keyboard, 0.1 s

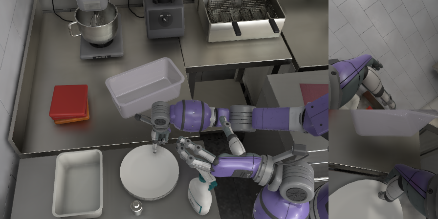R -28 1180 694, -16 84 -52, 25 54 80, 5, tips 15 34 124, 15 65 126, 6 44 74, -10 40 66. L 90 621 409, -55 -5 83, 83 8 56, 96, tips 15 12 123, 21 -106 124, 4 -106 125, -13 -107 122. Camera 1211, 0 80 60, 100 -1 0

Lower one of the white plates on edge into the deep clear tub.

R> x5 thumb 0 2 0
